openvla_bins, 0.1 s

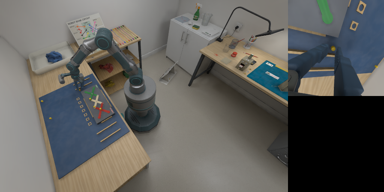R -624 -76 1140, -21 68 70, -79 30 -54, 22. Base. Camera 1778, -2 -56 -83

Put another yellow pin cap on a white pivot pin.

127 131 131 128 128 128 62 128 128 128
